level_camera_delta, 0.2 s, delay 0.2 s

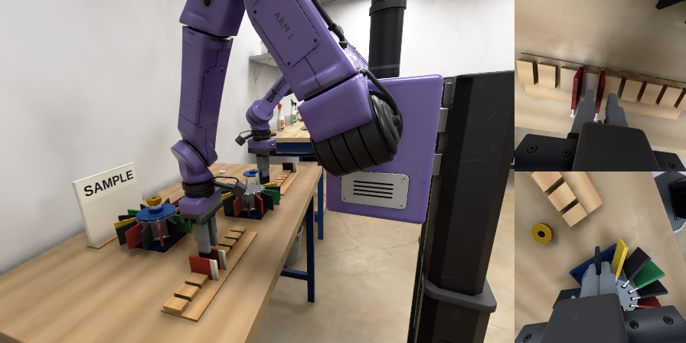R 4 268 872, 0 100 0, 73 0 -68, 5. L -136 312 501, 0 100 0, 36 1 93, 19. Base. Camera 1231, -2 29 96, 100 7 0

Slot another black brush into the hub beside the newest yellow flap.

R500525500500500500495 L500517500500500500500 B500500500
